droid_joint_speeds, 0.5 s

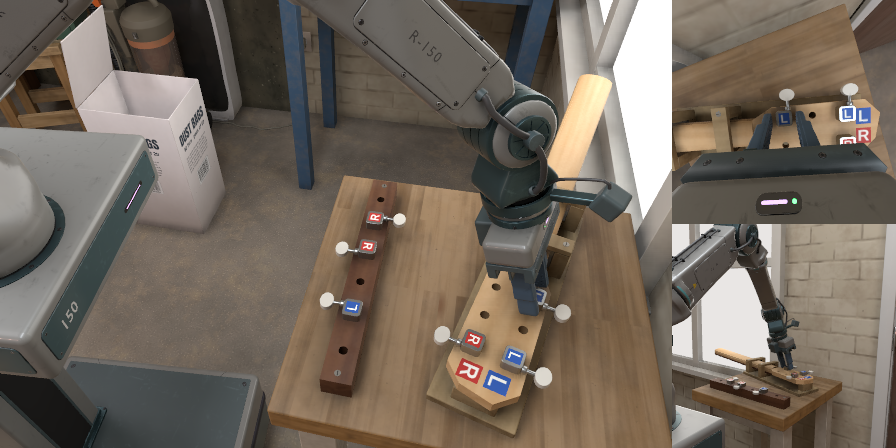R joints 3 46 10 89 -30 31 48, 703 12 71, 31 -12 -94, -36 -93 0, 34. Torso joints 571. Camera 541 -380 588, -11 67 -73, 99 12 -3

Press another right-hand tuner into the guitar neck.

[0.05, -0.23, 0.10, 0.21, -0.02, 0.04, -0.01, 0.69, 0.001]
